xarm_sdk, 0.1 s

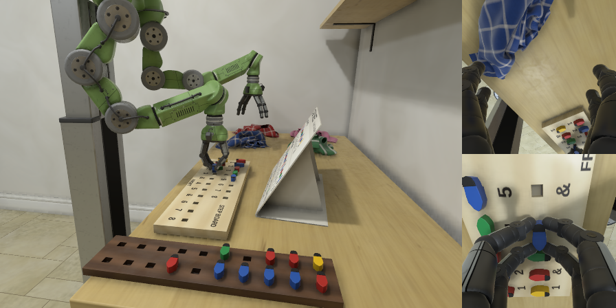R 356 -122 59, 0 0 -100, -99 17 0, 6, tips 19 -10 146, 18 12 146, -18 11 146, -18 -10 146. L 520 312 188, 0 0 -100, 73 -68 0, 126, tips 18 74 147, 18 -74 147, -18 -74 147, -18 74 147. Base. Camera 406 -1120 379, 1 96 -27, 100 0 1
right.set_servo_cartesian([356.0, -121.6, 59.1, 180.0, -0.1, -99.8])
right.set_gripper_position(41)
right.move_thumb(18.9, -10.4, 146.3)
right.move_index(18.4, 11.6, 146.2)
right.move_middle(-18.4, 10.7, 145.7)
right.move_ring(-18.4, -10.0, 145.8)
left.set_servo_cartesian([519.8, 312.0, 188.4, 179.8, 0.0, 46.9])
left.set_gripper_position(850)
left.move_thumb(18.4, 74.0, 146.6)
left.move_index(18.4, -74.1, 146.5)
left.move_middle(-18.4, -74.1, 146.5)
left.move_ring(-18.4, 74.1, 146.5)
base.move(0.0, 0.0, 0.0)

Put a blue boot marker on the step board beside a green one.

right.set_servo_cartesian([357.2, -123.5, 57.7, 180.0, -0.1, -99.8])
right.set_gripper_position(0)
right.move_thumb(18.8, -3.2, 143.3)
right.move_index(18.4, 0.4, 141.3)
right.move_middle(-18.4, 2.2, 142.5)
right.move_ring(-18.4, -0.9, 141.8)
left.set_servo_cartesian([519.7, 312.0, 188.5, 179.8, 0.0, 46.9])
